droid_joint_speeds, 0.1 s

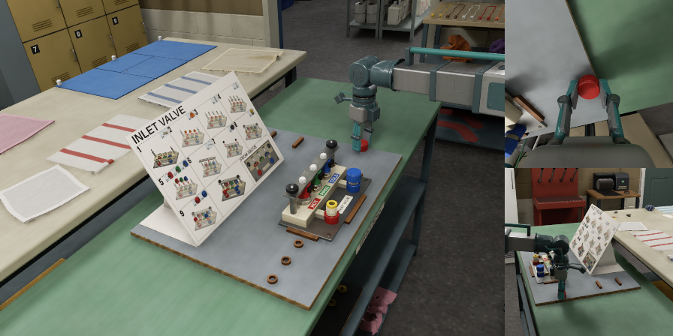R joints 16 85 85 85 0 -85 4, 652 -169 36, 0 0 -100, -34 -94 0, 34. Torso joints 632. Camera 288 939 709, 48 -69 -54, -85 -52 -9

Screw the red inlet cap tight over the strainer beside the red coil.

[0.00, 0.21, -0.012, -0.012, 0.00, -0.21, -0.09, 0.75, 0.000]
